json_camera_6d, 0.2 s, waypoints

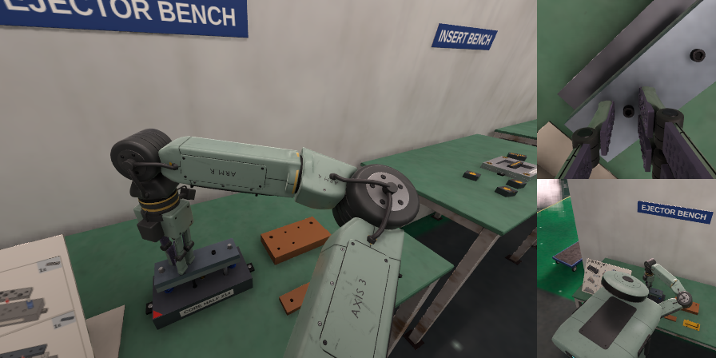R -196 175 445, 0 87 49, 96 14 -25, 21. Base. Camera 495, 0 -87 -49
{"arm": {"position": [-0.196, 0.175, 0.445], "rotation": [0.291, -0.468, 0.834, 0.957, 0.144, -0.252], "gripper": 0.021}, "base": [0.000, 0.000, 0.000]}

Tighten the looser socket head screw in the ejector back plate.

{"arm": {"position": [-0.196, 0.173, 0.444], "rotation": [0.291, -0.468, 0.834, 0.957, 0.144, -0.253], "gripper": 0.021}, "base": [0.000, 0.000, 0.000]}
